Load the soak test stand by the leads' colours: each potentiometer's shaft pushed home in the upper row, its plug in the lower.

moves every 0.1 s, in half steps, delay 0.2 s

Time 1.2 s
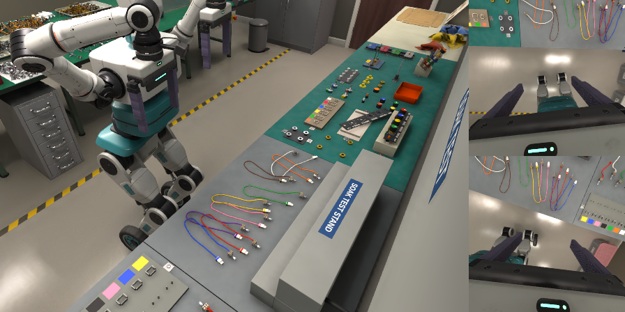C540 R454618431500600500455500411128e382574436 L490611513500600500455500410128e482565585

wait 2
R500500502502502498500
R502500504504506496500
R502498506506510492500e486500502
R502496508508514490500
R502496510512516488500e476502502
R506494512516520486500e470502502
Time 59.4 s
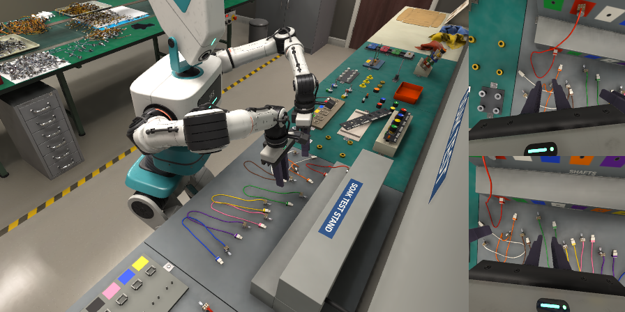C540 R542685433523597503442516420024e485591376 L569684469517598491474496404028e556608549

R430508462504500498500 L446536454504484498500
R446508472502500498500e442530458 L458528466504486500500
R464504480e460536466 L472518476502490500500
R480502490 L486510486
R494500496
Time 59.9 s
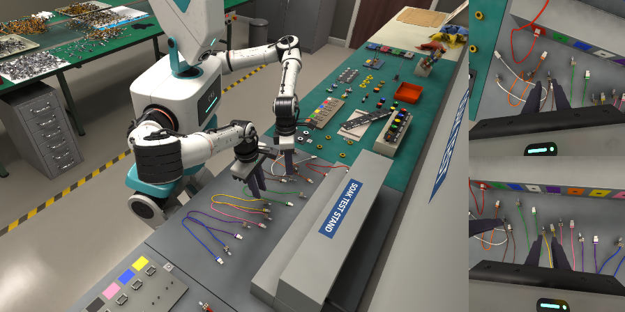C540 R525686424527596506442521421024e466598362 L556693458519598498488500401028e556609531

R500500498500500500500
hold
hold
hold
L502512500500498500500
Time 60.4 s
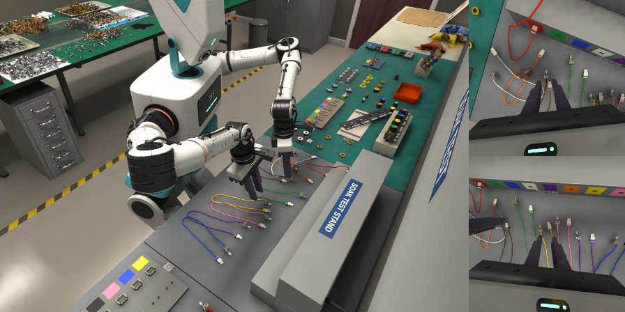C540 R524686424527596507442521421024e465599361 L555693457519598498488500401028e556609530

L506526500
L508530500
L506526500
L504522498
L502520498
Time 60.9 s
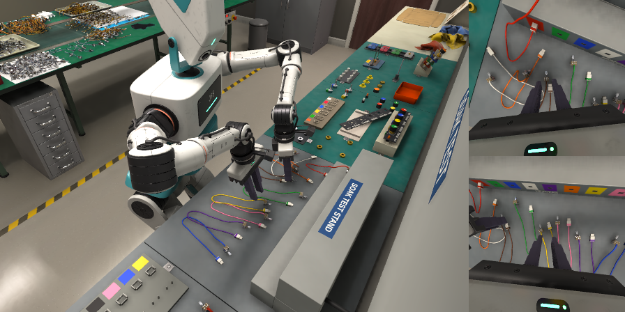C540 R524686424526596507442521421024e465599361 L557699457519598498489500401028e557613530

L502516500e500502496
L504512500
L502506500
hold
hold
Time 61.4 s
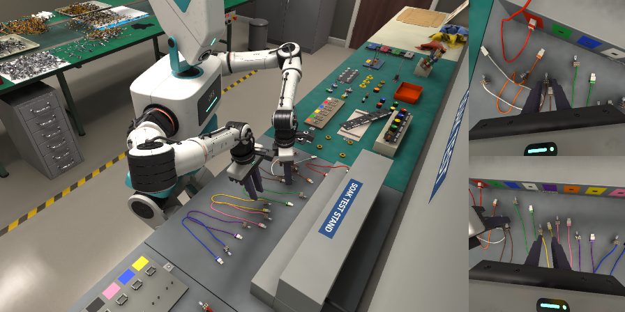C540 R524686424526596507442521421024e465599361 L557703457519598498489500401028e557614529

L500500500500500500472
hold
hold
hold
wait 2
L500496500
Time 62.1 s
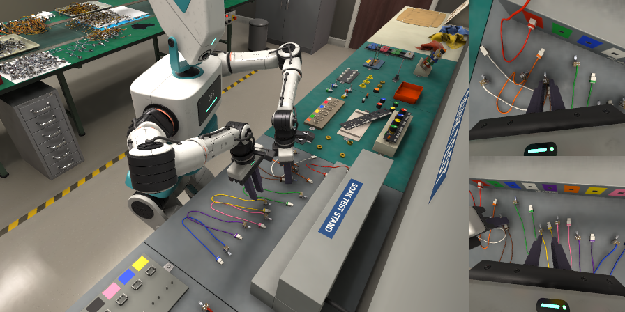C540 R524686424526596507442521421024e465599361 L557703457519598498489500401014e557614529

L500476504
L500456510498500500500
L508458520490508502500
R502502504500498502500 L516472528484516504500
R514506520498492504500 L518480528478520504500
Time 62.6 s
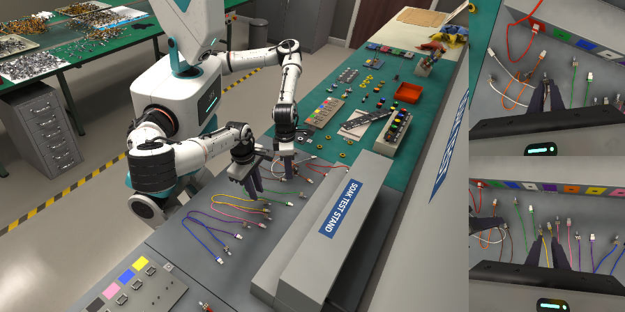C540 R524686424527596507442521421024e465599361 L558696459518598494487497401014e557611535

R528508538494486504500 L516488526474522506500
R540512556492480506500 L516492524474524508500
R550516570490474508500 L518492524474524510500
R554518576490472508500e604490584 L518492524474522510500e480530584
R554518578488472508500e594498588 L516492524476524512500
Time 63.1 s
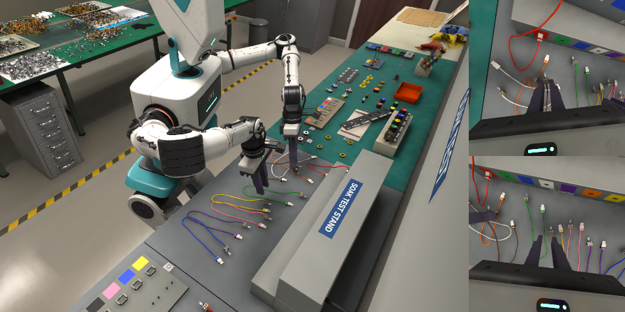C540 R533689435520598504455513412024e484596372 L563692466508594468467472410014e556617562

R552518574488472506500e580506584 L516492524476524512500
R546516566490476504500 L518494522476524514500
R536512552494482502500 L516494522478524514500
R526508536496486502500 L514494520480522512500
R514504516 L510494512488514508500
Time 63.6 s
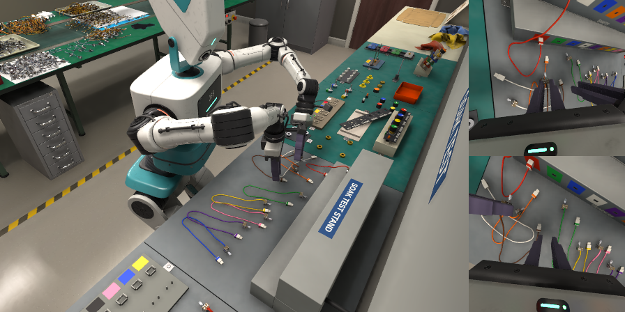C540 R546694454513599498476501403024e505598394 L567690473487584448454448428014e551627579

R504500504500498498500
hold
L498500500500500498500
L500500500
hold
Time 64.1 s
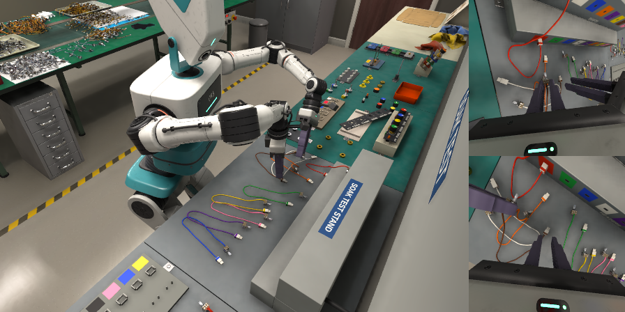C540 R548694457513599498479501402024e507599396 L569689475481581444452443434014e550630580

hold
hold
R504504502500516502500
R506506504500530506500
R506508504502534506500
R506508504504534506500
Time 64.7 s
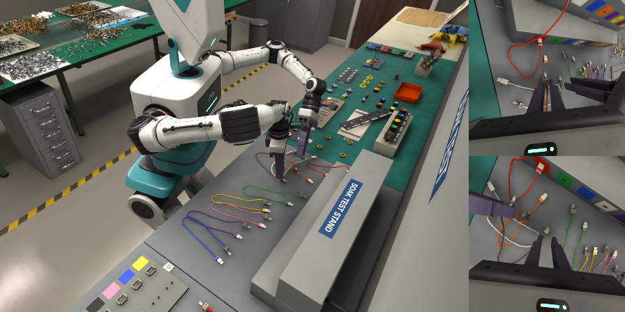C540 R549695457511599496468500405024e508599398 L569689475481581444452443434014e550630580

R506510502502534506500e508504514
R506512502502530504500e506502514
R506520502502518502500e506508508
R504528502 L500500500
R502526500
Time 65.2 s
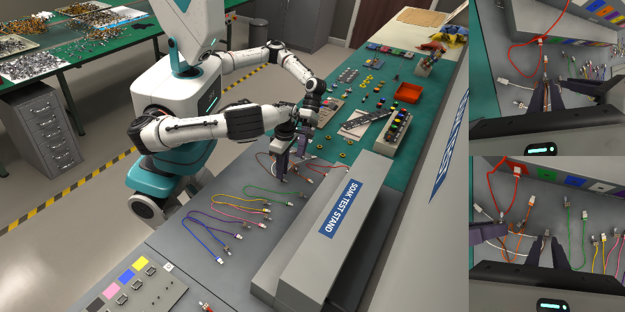C540 R550699458505600496443500418024e510601401 L569689475481581444451443434014e550630580

R500520498500500500500
R500510498
hold
R502500500500500500476
hold
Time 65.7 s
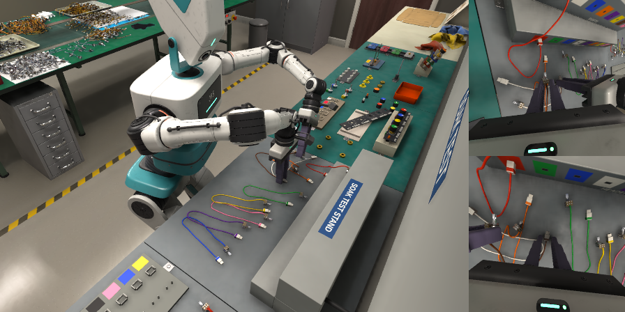C540 R550703457505600497443500418024e512604402 L569689475481581444451443434014e550630580

hold
hold
hold
hold
R498498500
